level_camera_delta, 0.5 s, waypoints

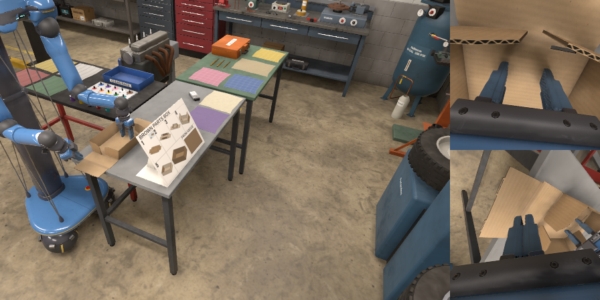R -683 1011 1151, 23 85 47, -35 -38 86, 4. L -525 1078 1441, 0 100 0, 92 0 -39, 50. Base. Camera 1093, 4 62 78, 100 -6 0

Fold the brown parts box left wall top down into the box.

R500519465527524510496 L499507500500500500500 B500500500
